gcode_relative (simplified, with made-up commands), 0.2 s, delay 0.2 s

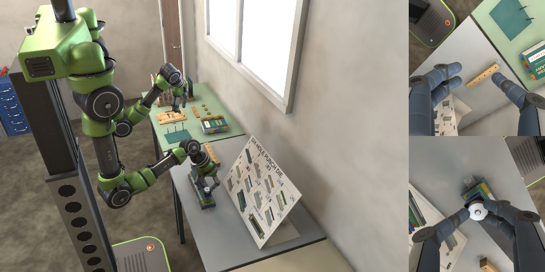R 444 -144 931, 0 1 -100, -87 50 0, 19, tips 0 -19 145, 12 17 146, -12 18 147. L 445 278 1123, -1 0 -100, 72 70 0, 44, tips 0 31 145, 12 -30 147, -12 -30 146. Base. Camera 131 -1116 1935, 25 78 -57, 95 -32 -2

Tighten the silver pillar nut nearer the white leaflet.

T1 G91 G1 X0.0 Y0.0 Z0.0 A0.0 B0.0 C-8.0 S4.5
